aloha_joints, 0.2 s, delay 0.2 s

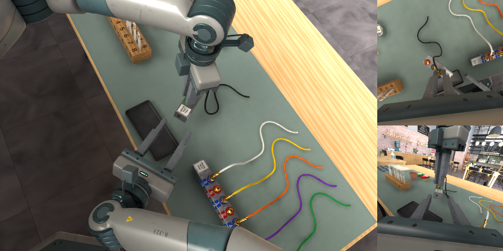R joints 93 -6 -123 120 4 -93 -58, 568 186 102, 87 43 -26, 44 -90 0, 55. L joints 89 40 -82 94 90 -98 35, 644 237 125, -1 0 -100, -33 -95 1, 15. Torso joints 633. Camera 375 1 731, 33 26 -91, 80 -58 13
[1.554, 0.690, -1.432, 1.641, 1.573, -1.704, 0.618, 0.11, 1.622, -0.101, -2.150, 2.087, 0.067, -1.620, -1.004, 0.43, 0.633]

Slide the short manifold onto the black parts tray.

[1.534, 0.752, -1.434, 1.805, 1.563, -1.686, 1.157, 0.00, 1.685, 0.012, -2.173, 2.399, 0.046, -1.805, -0.981, 0.43, 0.634]
